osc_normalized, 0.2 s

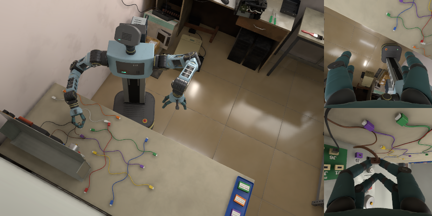R 492 -323 134, 78 34 -53, -41 91 0, 10, tips 19 -19 130, 19 8 130, -19 4 131, -19 -4 131. L 454 299 461, 0 0 -100, 0 -100 0, 112, tips 19 66 131, 19 -66 131, -19 -66 131, -19 66 131. Base. Camera 1140 131 1730, -46 6 -89, -2 100 8

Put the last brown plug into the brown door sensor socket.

[-0.146, -0.323, 0.047, 0.008, -0.013, -0.203, 1.00, 0.000, 0.000, 0.000, 0.000, 0.000, 0.000, 0.000, 0.000, 0.000, 0.000, 0.000, 0.000, 0.000, 0.000, 0.000, 0.000, 0.000, 0.000, -1.00, 0.000, 0.000, 0.000, 0.000, 0.000, 0.000, 0.000, 0.000, 0.000, 0.000, 0.000, 0.000, 0.000, 0.000, 0.000]
